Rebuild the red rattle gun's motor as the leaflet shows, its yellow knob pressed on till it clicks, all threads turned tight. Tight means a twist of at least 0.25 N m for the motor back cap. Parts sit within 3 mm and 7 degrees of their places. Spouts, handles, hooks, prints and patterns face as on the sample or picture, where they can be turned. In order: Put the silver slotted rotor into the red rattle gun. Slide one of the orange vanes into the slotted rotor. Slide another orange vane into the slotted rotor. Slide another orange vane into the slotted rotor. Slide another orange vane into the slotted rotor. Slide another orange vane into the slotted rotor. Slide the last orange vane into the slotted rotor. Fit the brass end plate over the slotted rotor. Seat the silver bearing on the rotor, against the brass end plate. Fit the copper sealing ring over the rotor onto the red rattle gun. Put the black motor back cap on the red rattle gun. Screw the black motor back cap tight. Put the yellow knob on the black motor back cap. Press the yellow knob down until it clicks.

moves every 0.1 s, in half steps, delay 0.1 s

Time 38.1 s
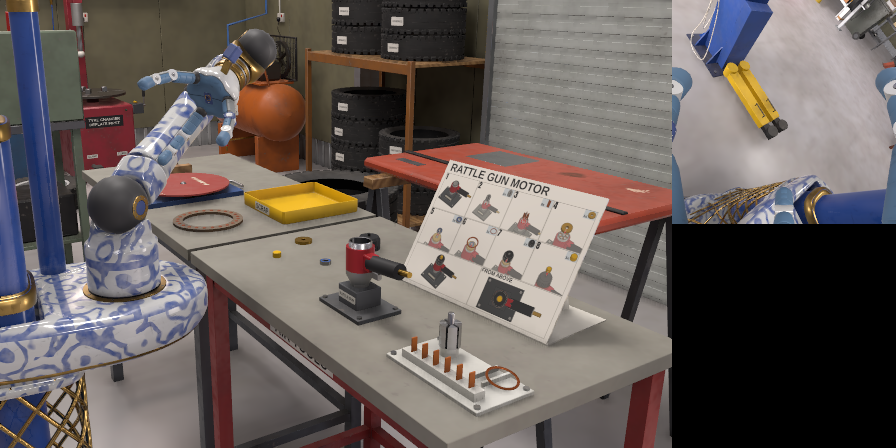C518 R440551539459540418409487539142t500418647i571541647m429541647e432554658

hold
R500494500
R500480500e500482500
R500464500e500464500
R499458498e500456500
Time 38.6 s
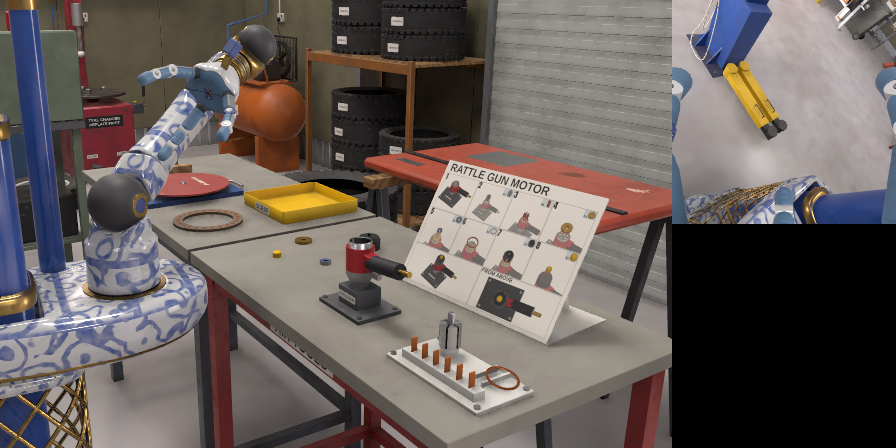C518 R440548539459540418409487539142t500418647i571541647m429541647e432553658

R500464500e501460502
R500474500e501472502
hold
hold
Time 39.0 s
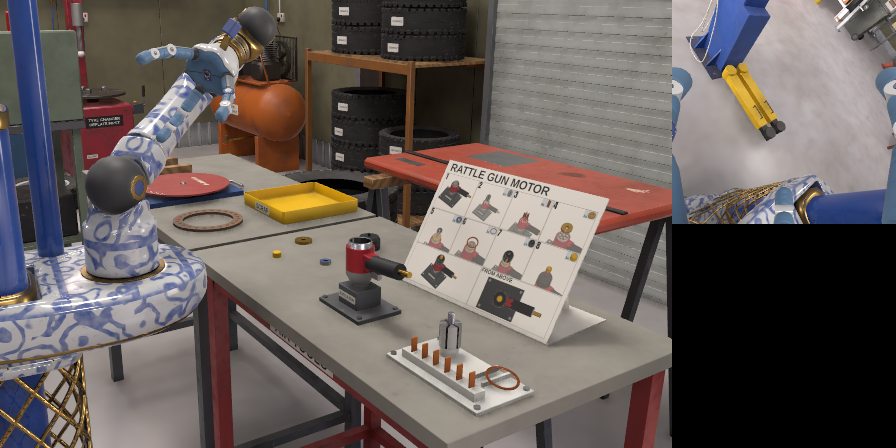C518 R440541539459540418409487539142t500418647i571541647m429541647e432545659

R500500500
hold
hold
B502498501
B508491505
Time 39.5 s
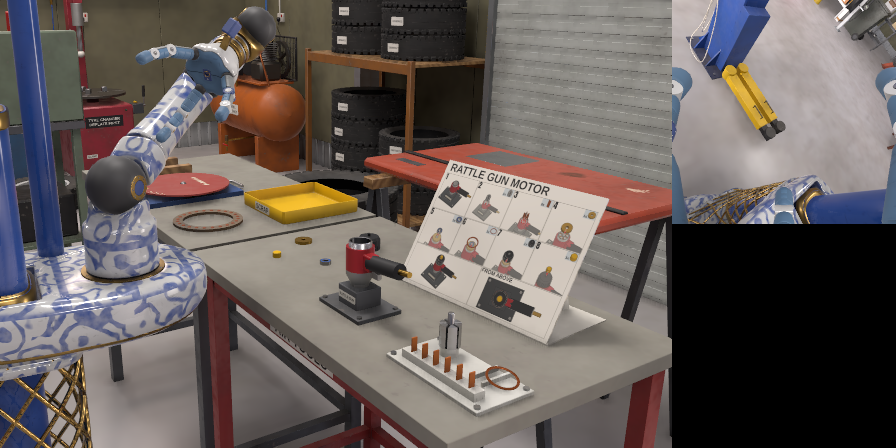C518 R440541539459540418409487539142t500418647i571541647m429541647e432545659

B518482511
B528472516
B536465520
B539461523
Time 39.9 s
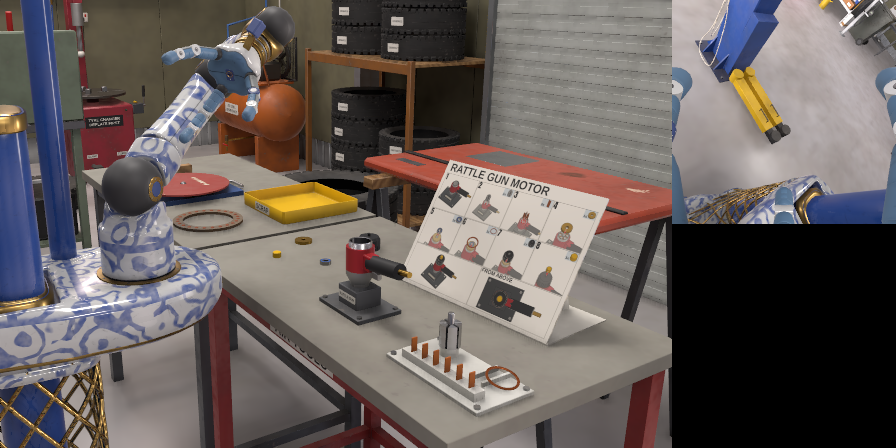C518 R453541537462540417408487536142t500418647i571541647m429541647e439545657

B539462523
B536465521
B530470517
B522478513
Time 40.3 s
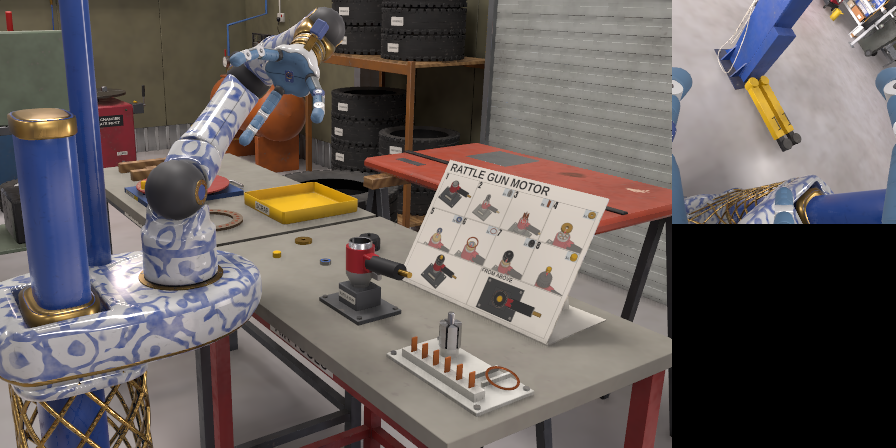C518 R478541535467540415406487530142t500418647i571541647m429541647e456545653

B512488507
hold
hold
hold
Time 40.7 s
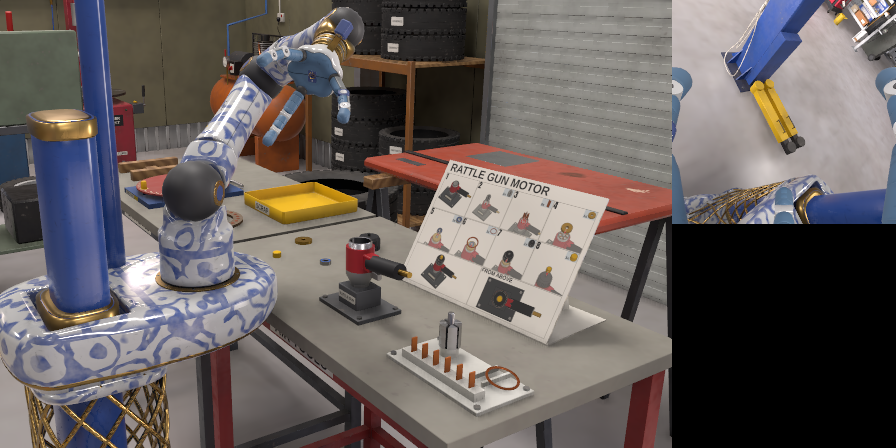C518 R484541534469540414405487529142t500418647i571541647m429541647e462545652

hold
hold
hold
R514514505512496499500t500503500i497498500m503499500
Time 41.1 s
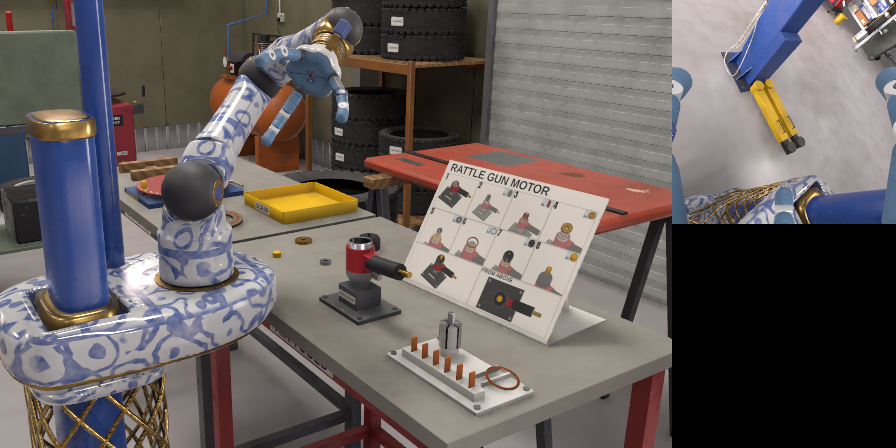C518 R484541534469540414405487529142t500418647i571541647m429541647e462545652

R530530510524490499500t500509500i493496500m507496500
R533532510538486494500t500512500i490494500m510494500
R532528509545484486500t500510500i491495500m509494500
R528524507548484481500t500507500i491495500m509495500
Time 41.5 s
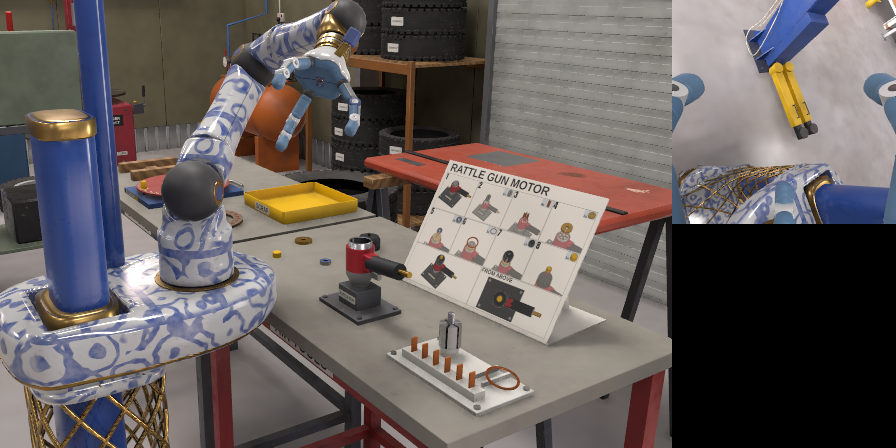C518 R490547536476558422403485519127t500429647i562536647m438536647e459538648

R525522506547482479500t500506500i491495500m509495500
R522520506547482479500t500505500i491495500m509495500
R522520506547482476500t500506500i491495500m509495500
R524522505546480475500t500507500i491495500m509495500
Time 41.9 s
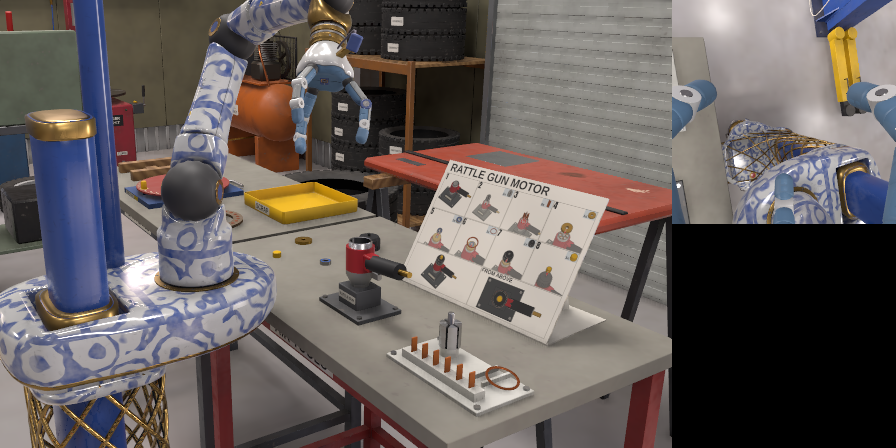C518 R496553538495583444400496503106t500436647i551530647m449530647e450523636

R524524505543478474500t500508500i491494500m509495500
R528528507542476476500t500508500i490494500m510494500
R536536508537472477500t500508500i490494500m510494500
R554552514523464485500t500508500i490494500m510494500
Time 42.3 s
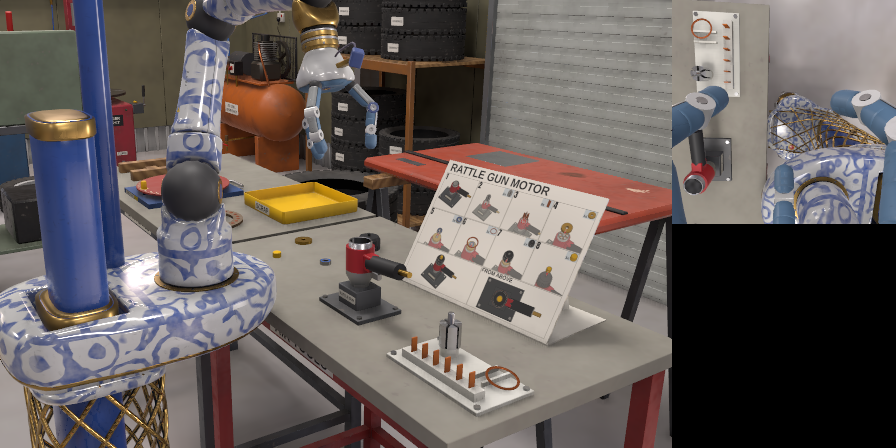C518 R502559540518595474402515488082t500446647i540523647m460523647e442513622

R570568522510456493500t500508500i489494500m511494500e492482453
R577578529496454498500t500510500i489494500m511494500
R579580528492452499500t500512499i490494499m510494499
R578580526488450501500t500512499i495497499m505497499
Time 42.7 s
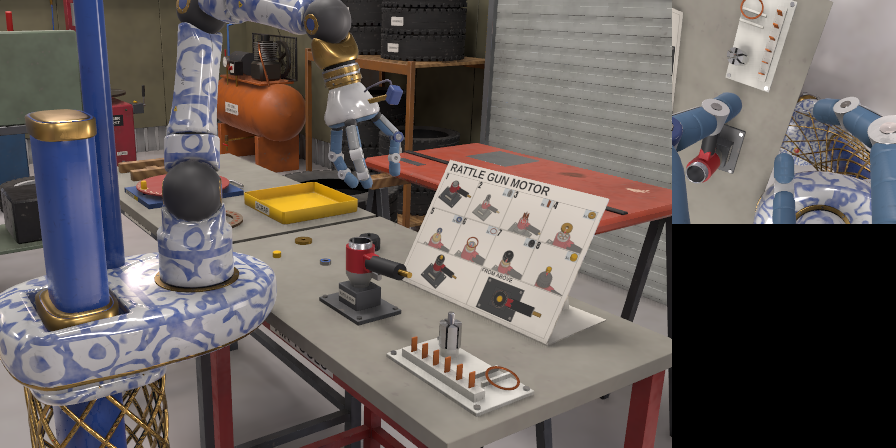C518 R517573545528595487411520460056t500457647i528516647m472516647e440508610

R577584525488450501500t500513500i496498500m504498500
R577586525487450500500t500503500i498499500m501499500
R575584526487452500500t500510497i484491494m516491494
R573582527490452503500t500502500i499500500m501499500
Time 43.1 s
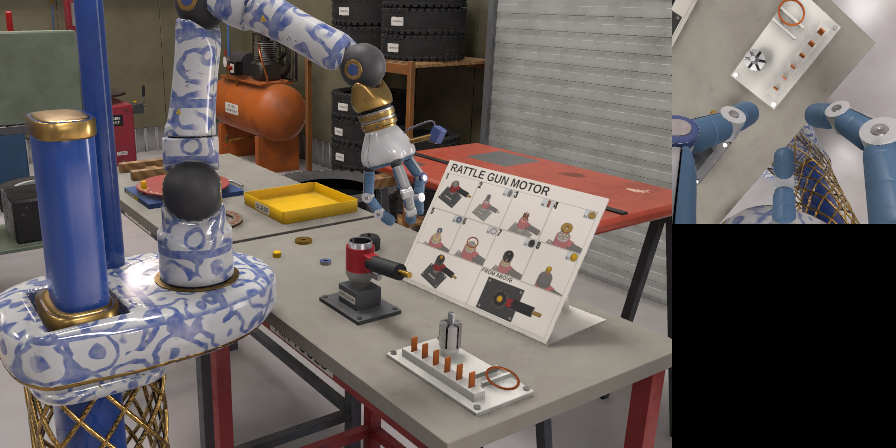C518 R532591550530595490430514430041t500469647i523513647m477514647e443505591

R575582526492452506500t500506499i494496498m506496498
R573582523496456518500t500516494i485491491m516491491
R563582520500462530500t500501501i505503502m495503502
R554582514503466538500e624586416
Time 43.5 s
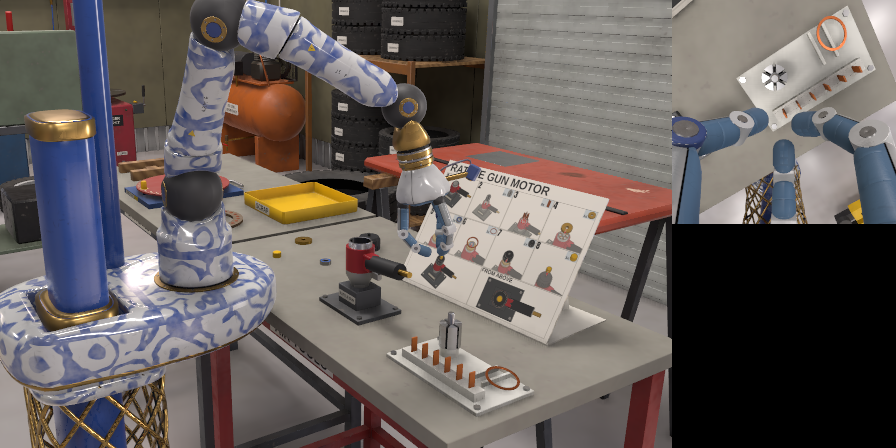C518 R547608556522598495455506411011t500482643i510505641m490506641e456511557

R543582510504468535500t500491504e614590438
R526572508503476523500e579568465
R511556504500484510500i502501500m498501500e545542483
R501530502500492503500
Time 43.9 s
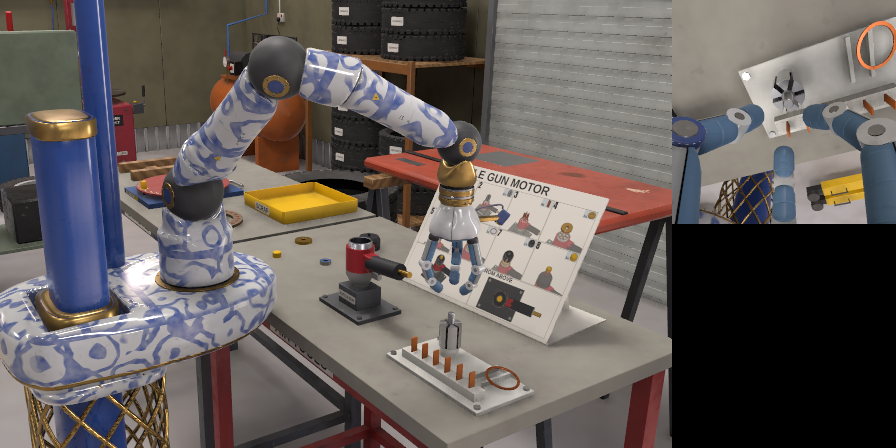C518 R554625558500600500473500404036t500474647i522513647m478513647e479529544

hold
hold
R500498500
hold
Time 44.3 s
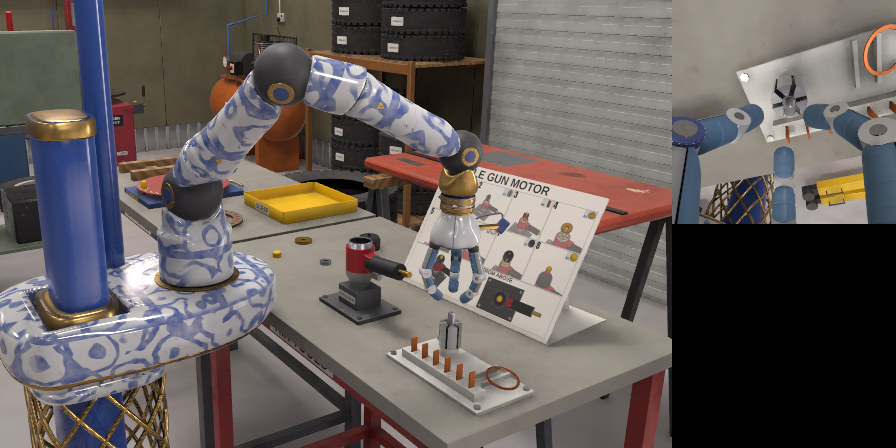C518 R554628558500600500475500403037t500473647i523513646m477513646e481531543

hold
R501522494t500505500i496498500m504498500
R500542490
R500552493t500505500i496498500m504498500
R499544498499500498500t500505500i496498500m504498500
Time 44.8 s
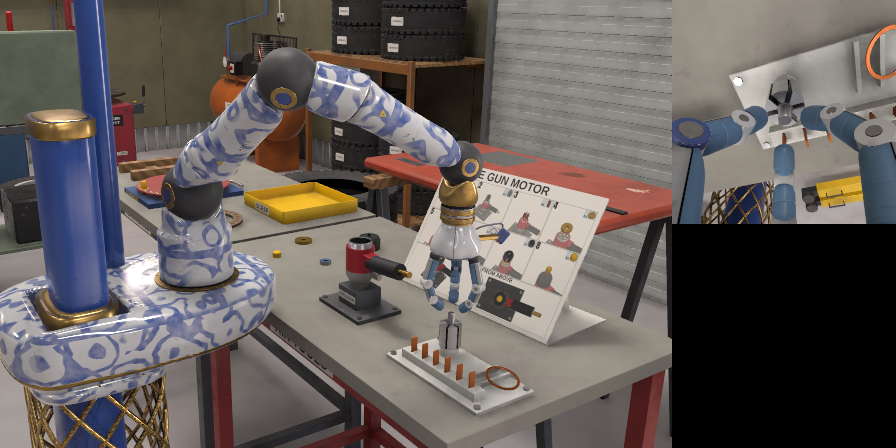C518 R554633556499600500475500403029t500478647i520511647m480511647e483533542

R500526500t500505500i496498500m504498500
R500510500t500505500i496497500m504497500
Rt500505500i496497500m504497500
Rt500505500i496497500m504497500
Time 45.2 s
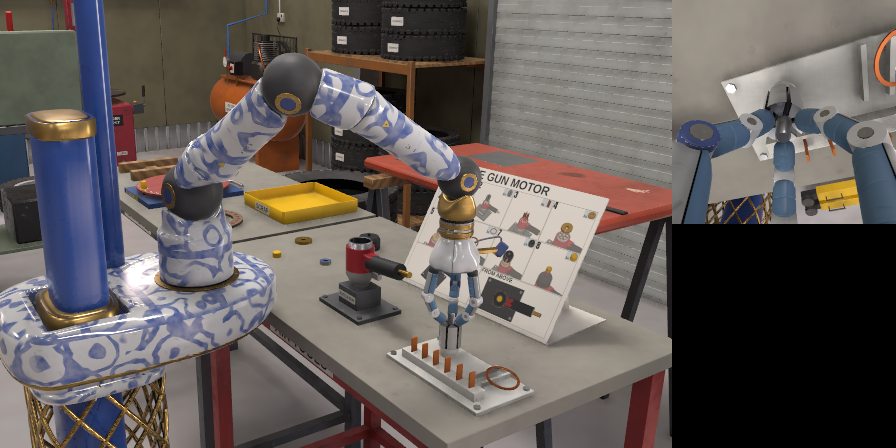C518 R554638556500600499475500403019t500483647i515509647m485509647e485535542

Rt500505500i496498500m504498500
Rt500505500i495498500m505498500
Rt500500499i495498500m505498500
Ri495497500m501500500
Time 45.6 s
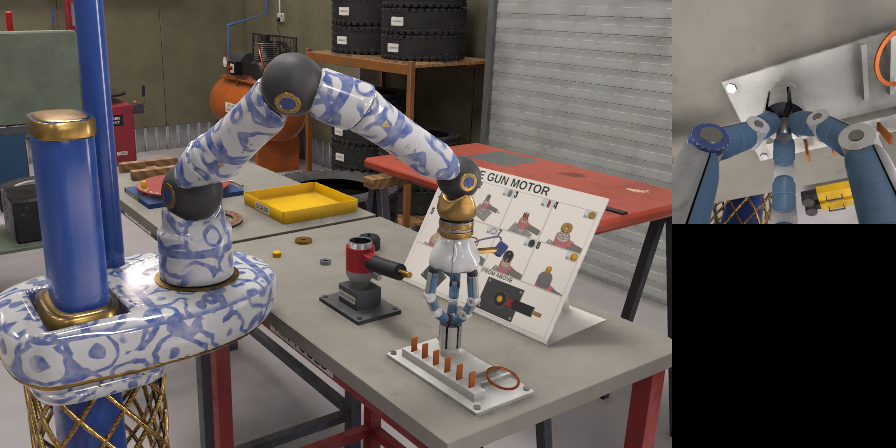C518 R554638556500600499475500403010t500488647i511507647m489507647e485535542

Rt500507497i494496496m506496496
Rt500514494i488493491m513492491
Rt500514494i487493491m514492491
Rm513492492
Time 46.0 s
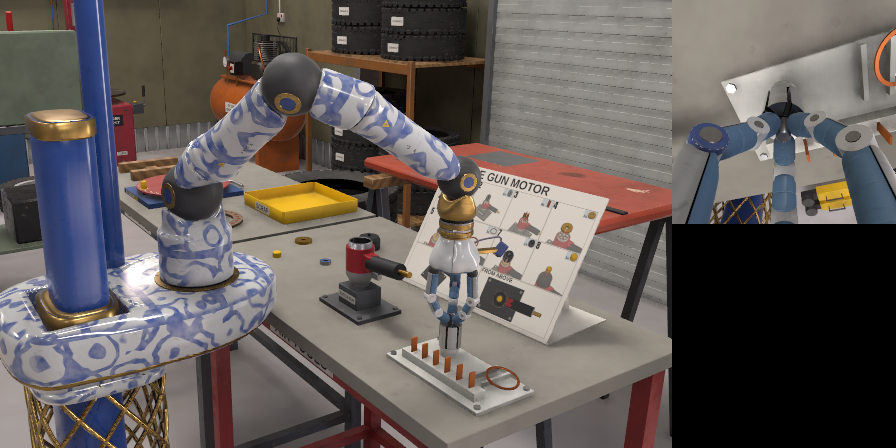C518 R554638556500600499475500403007t500489646i509506646m490507646e485535542

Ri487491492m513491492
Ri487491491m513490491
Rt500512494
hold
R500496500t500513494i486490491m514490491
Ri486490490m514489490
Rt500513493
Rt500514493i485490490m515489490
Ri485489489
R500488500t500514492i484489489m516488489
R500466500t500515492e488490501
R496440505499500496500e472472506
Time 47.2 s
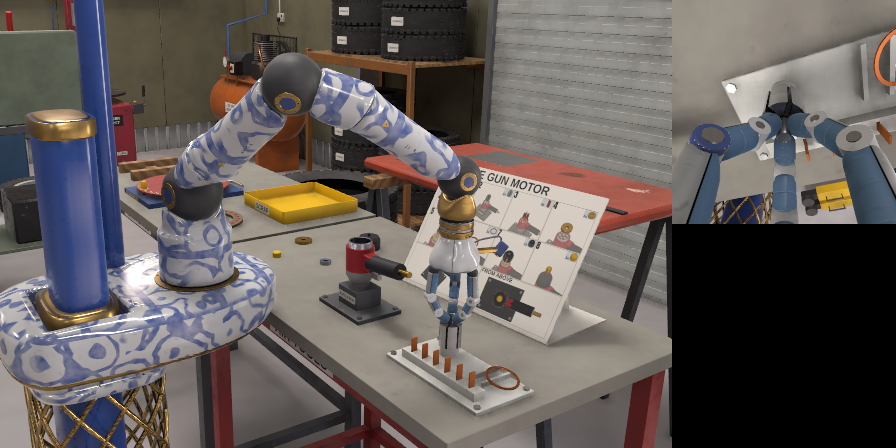C518 R554637556500600500475500403007t500489647i509506646m490506646e484535542

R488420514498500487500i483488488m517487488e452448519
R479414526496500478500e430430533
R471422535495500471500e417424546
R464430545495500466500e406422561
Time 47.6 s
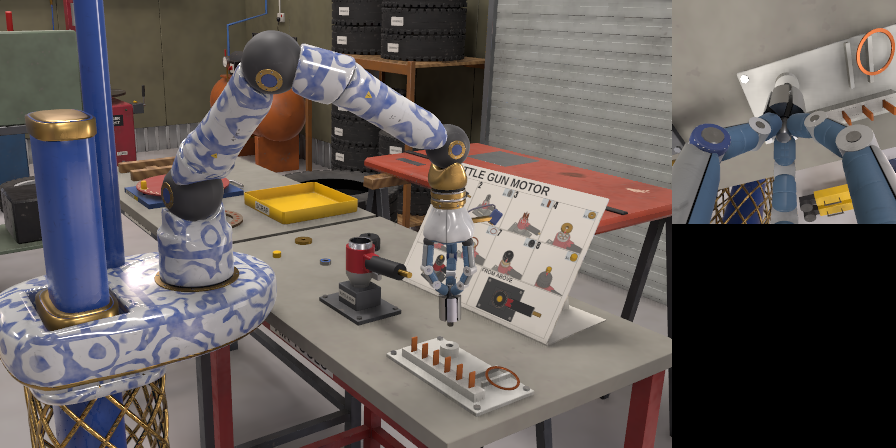C518 R552623559509600498475500403006t500489647i509506646m490506646e475525545

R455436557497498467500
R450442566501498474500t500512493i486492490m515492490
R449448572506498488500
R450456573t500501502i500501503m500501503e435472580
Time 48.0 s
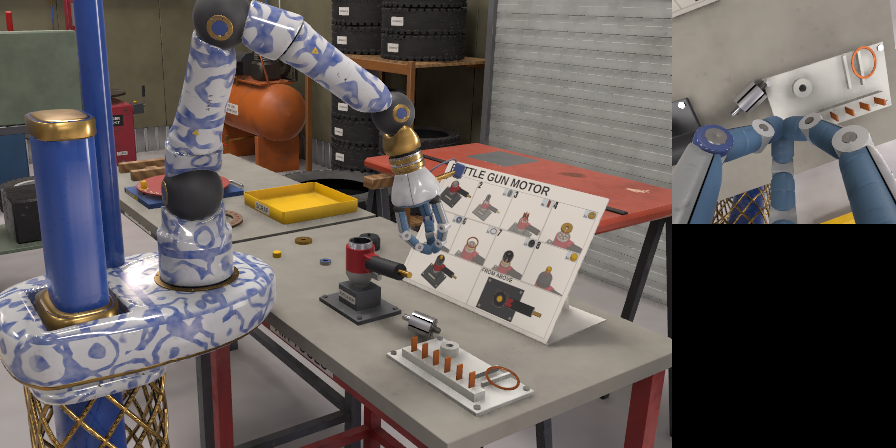C518 R544609571532595496476503403000t500493645i506503644m494502644e454509562

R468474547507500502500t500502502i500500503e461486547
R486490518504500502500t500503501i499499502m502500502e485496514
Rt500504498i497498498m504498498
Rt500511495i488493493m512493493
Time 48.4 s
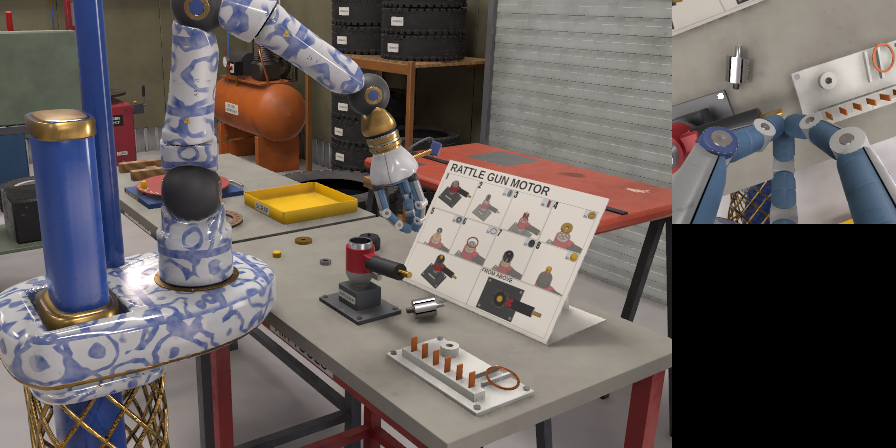C518 R537603581533594498476507403000t500492648i507504647m493504648e445505574

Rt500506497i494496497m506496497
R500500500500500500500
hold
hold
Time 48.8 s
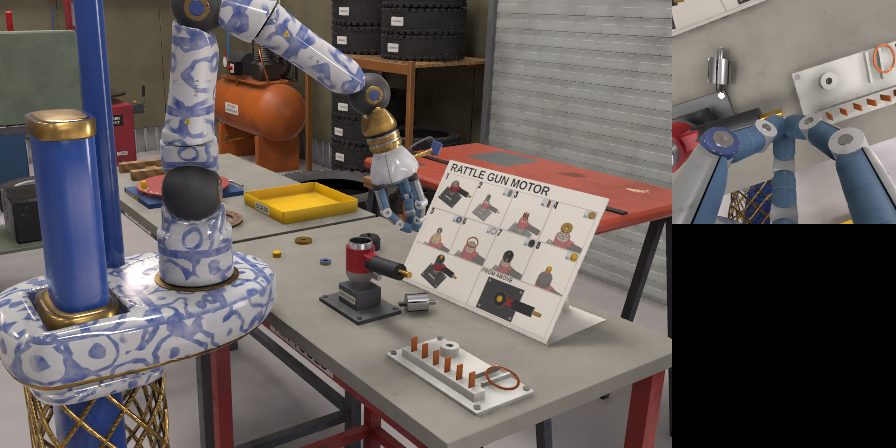C518 R537603581533594499477507403000t500493648i506504647m493504647e445505573

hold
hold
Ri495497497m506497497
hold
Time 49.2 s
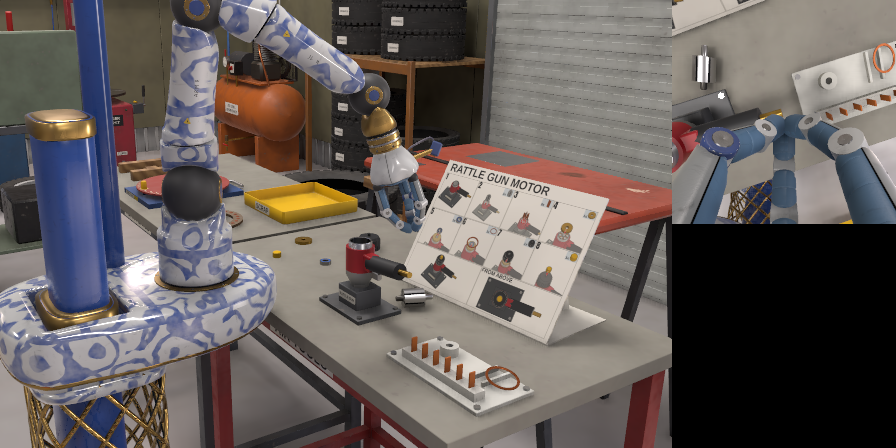C518 R537603581533594499477507403000t500493648i506504647m493504648e445505573

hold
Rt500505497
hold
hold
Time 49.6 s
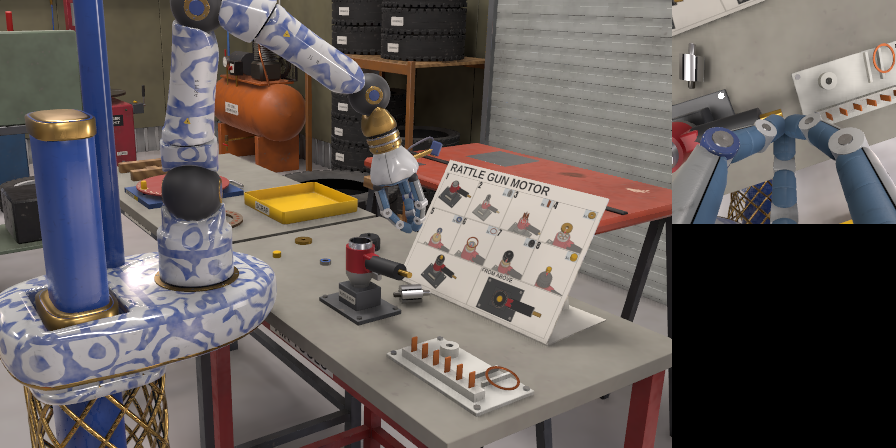C518 R537603581533594499477507403000t500493647i506504647m494504648e445505573

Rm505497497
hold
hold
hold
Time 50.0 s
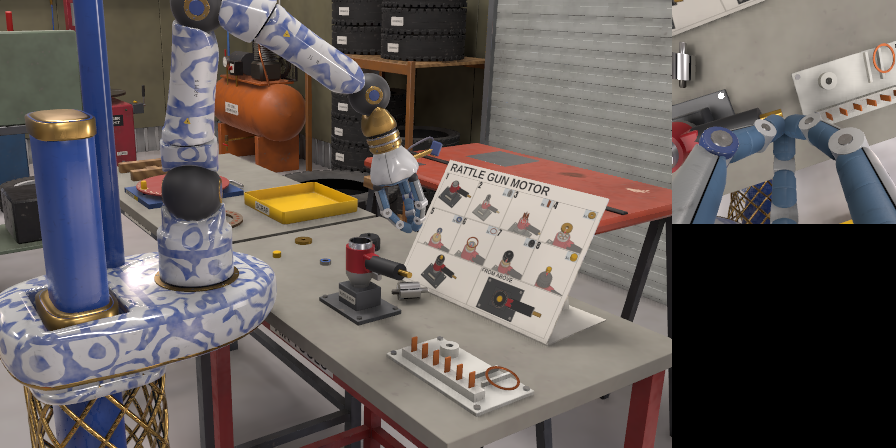C518 R537603581533594499477507403000t500493647i506504647m493504647e445505573

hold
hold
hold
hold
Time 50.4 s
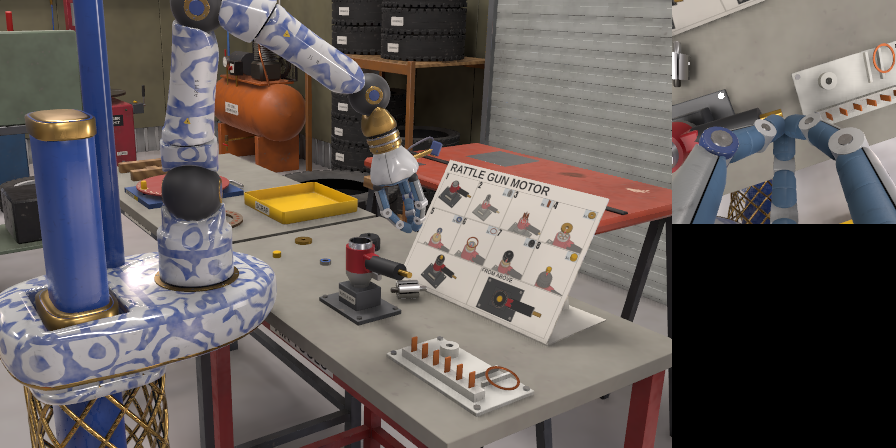C518 R537603581533594499477507403000t500493647i506504647m493504647e445505573

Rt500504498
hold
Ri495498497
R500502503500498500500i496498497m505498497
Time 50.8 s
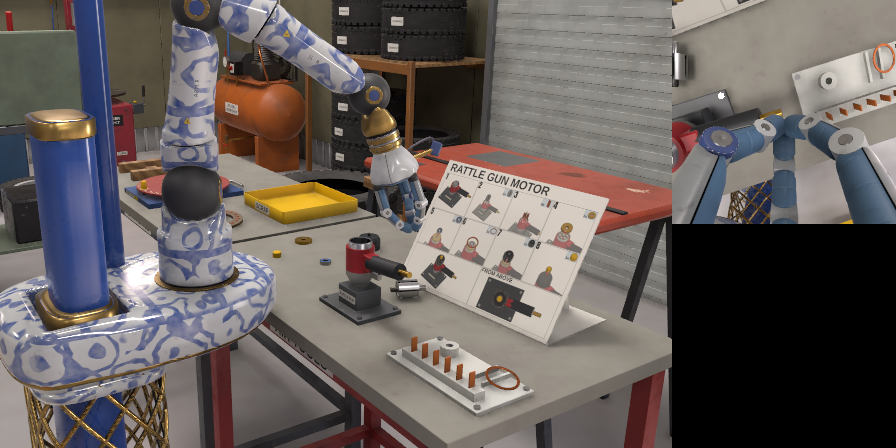C518 R537603581533594499477507403000t500493647i506504647m493504647e445505573

R500510520494484499500t500494499i504503499m496503499
R500520540490468500500t500477501i519511501m481511501
R501528557486452501500t500470500i529517500m471517500
R501532567483442501500t500472499i526515500m474515500e539510473
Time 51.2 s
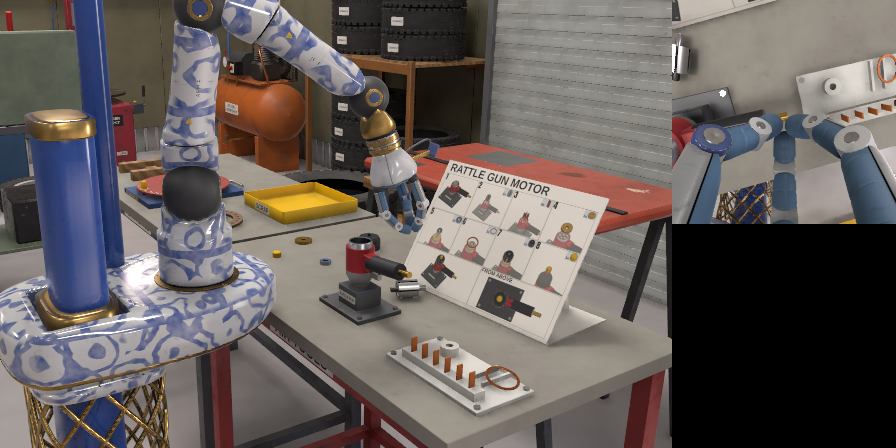C518 R537605585533594499488503401011t500486647i511507646m489507647e447506573

R502534569484436499500
R502534569486434498500t500493499
R501532564486434498500
R502534562486432498500i501500500m499500500
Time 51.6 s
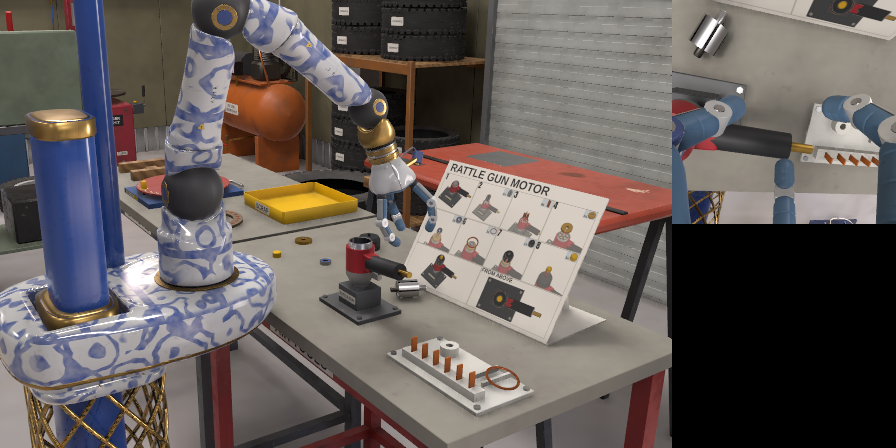C518 R538612599533594503532492406068t500458646i536521647m464521647e456508567

R501536557486434498500i500499500m500499500e558528474
R501536554486436501500
R501538554485436507500
R504540552482436513500
